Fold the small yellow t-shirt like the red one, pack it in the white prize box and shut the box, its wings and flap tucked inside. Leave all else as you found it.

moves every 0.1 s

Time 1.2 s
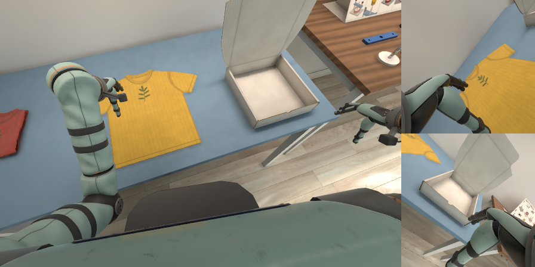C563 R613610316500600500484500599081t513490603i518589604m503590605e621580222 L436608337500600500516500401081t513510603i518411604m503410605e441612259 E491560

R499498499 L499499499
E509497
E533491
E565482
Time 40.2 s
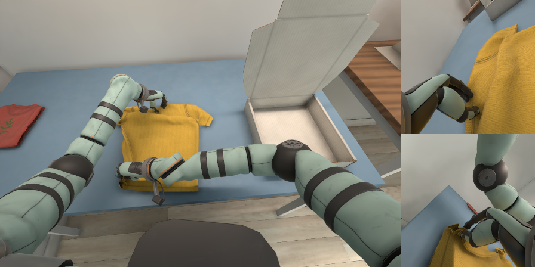C556 R440631299454588509413453517000t515540602i519551606m502544604e551585291 L456634375500600501435501424020t513477604i518445605m503444605e421596288 E505550

L501501499499499500500t501487497i500508498m500503499
L502501502t501485496i500510497m500504498
L503500505t501490497i500507498m500503499
L504499507t500499500i500501500
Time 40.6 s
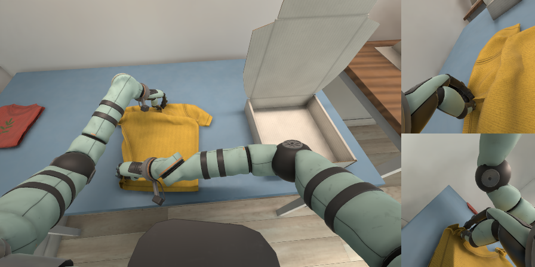C556 R440631299454588509413453517000t516540602i519551606m503544604e551585291 L457635376500600500436500423002t514465601i518453603m503449603e422595289 E505550

L505499509500499500500t500503501i500498501m500499501
L506499512t500505502m500498502
L506499513500499501500t500505502i500497502
L506499512500498501500t500504502
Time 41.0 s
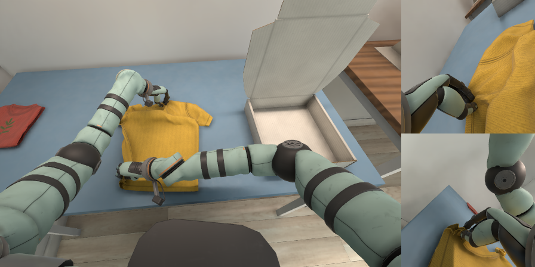C556 R440631299454588509413453517000t516540602i519551606m503544604e551585291 L459635382500600500437500422008t513470603i518451604m503449604e426592294 E505550

L506499512t500503501
L506499512501499500500m500499501
L505500513501498500500
L505500513500497500500
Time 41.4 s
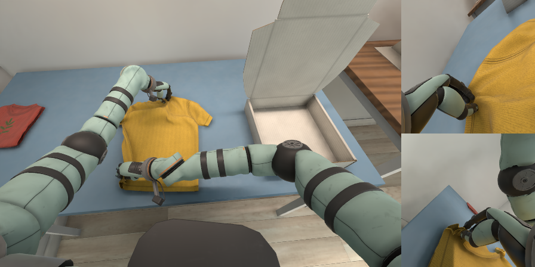C556 R440631299454588509413453517000t516540602i519551606m503544604e551585291 L461634388500600500439500421009t513472603i518451604m503449604e431587299 E505550

L506500512500497501500t500501501i500498501
L506500512501497501500
L505500512501496500500
L505500512500497500500
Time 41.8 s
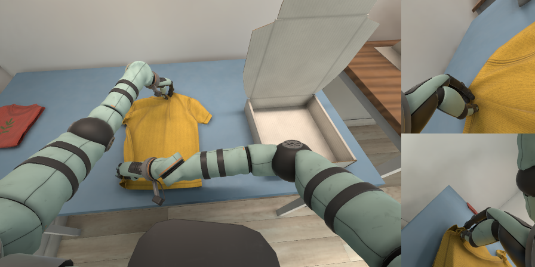C556 R440631299454588509413453517000t516540602i519551606m503544604e551585291 L463634394500600500443500418010t513473604i517451605m503449605e437580304 E505550

L505500510500497500500m500500501
L504500506
L502500502
L501500500500499501500t500499500i500499500
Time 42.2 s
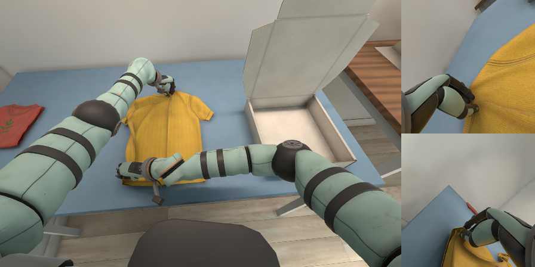C556 R440631299454588509413453517000t516540602i519551606m503544604e551585291 L464634397500600500445500417010t513473604i517451605m504450605e443571309 E505550

hold
hold
Lm500499500
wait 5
L500494497501499500500
